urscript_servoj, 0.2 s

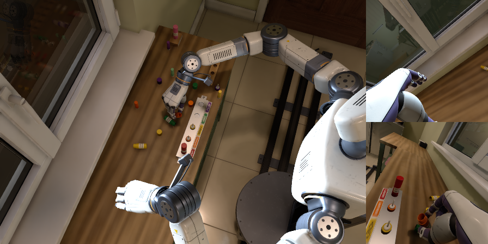R joints 66 39 -76 76 115 -52 -46, 598 -103 836, -11 27 -96, 38 90 21, 7, tips 15 31 124, 15 61 126, 7 45 63, -10 42 57, -22 41 51. L joints 95 59 -56 104 76 -100 39, 539 307 1172, 0 0 -100, -100 0 0, 96, tips 15 12 123, 21 -106 124, 4 -106 125, -13 -107 122, -28 -104 102. Torso joints 642. Base. Camera 380 467 2144, 13 -38 -92, -94 -33 1
servoj([1.1573, 0.6843, -1.3294, 1.3324, 2.0119, -0.9054, -0.7967]) # right
rq_move(235) # right
set_thumb([0.015, 0.031, 0.124]) # right
set_index([0.015, 0.061, 0.126]) # right
set_middle([0.007, 0.045, 0.063]) # right
set_ring([-0.010, 0.042, 0.057]) # right
set_little([-0.022, 0.041, 0.051]) # right
servoj([1.6663, 1.0221, -0.9734, 1.8125, 1.3264, -1.7449, 0.6853]) # left
rq_move(0) # left
set_thumb([0.015, 0.012, 0.123]) # left
set_index([0.021, -0.106, 0.124]) # left
set_middle([0.004, -0.106, 0.125]) # left
set_ring([-0.013, -0.107, 0.122]) # left
set_little([-0.028, -0.104, 0.102]) # left
set_torso([0.642])
set_base([0.000, 0.000, 0.0000])

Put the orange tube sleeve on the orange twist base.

servoj([1.1536, 0.6774, -1.3389, 1.3196, 2.1117, -0.9281, -0.6167]) # right
rq_move(255) # right
set_thumb([0.016, 0.040, 0.122]) # right
set_index([0.016, 0.052, 0.123]) # right
set_ring([-0.010, 0.042, 0.056]) # right
set_little([-0.021, 0.041, 0.051]) # right
